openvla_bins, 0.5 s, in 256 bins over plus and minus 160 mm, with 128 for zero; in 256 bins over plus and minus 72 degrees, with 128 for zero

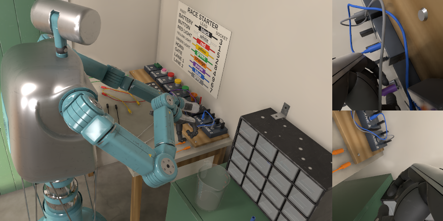R 95 126 1331, 18 95 26, 79 -30 54, 12, tips 18 28 107, 17 66 108, 6 44 75. L 152 -23 1675, 27 -14 95, -94 -24 23, 8, tips 18 -30 107, 19 -64 108, 6 -43 73. Base. Camera 994, 9 -81 -58

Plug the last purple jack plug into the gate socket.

128 128 128 128 128 128 31 128 128 128 128 128 128 128 128 128 129 126 128 122 126 130 28 128 128 127 127 129 128 128 127 129 128 128 128
